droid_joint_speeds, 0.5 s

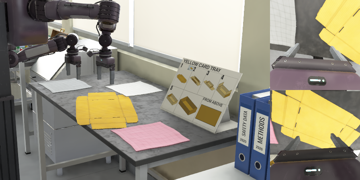R joints 91 58 -110 120 -73 -9 150, 379 -233 969, 0 0 -100, 0 100 0, 110. L joints -11 -4 -17 117 -21 -109 36, 366 90 928, 0 0 -100, 0 -100 0, 110. Torso joints 844. Base. Camera -758 -2020 1523, 57 77 -28, 80 -60 0

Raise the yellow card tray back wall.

[0.00, -0.01, 0.00, -0.01, 0.00, 0.00, 0.00, 0.00, 0.00, 0.00, 0.01, 0.00, 0.00, 0.00, -0.01, 0.00, 0.000, -0.045, 0.025, -0.486]
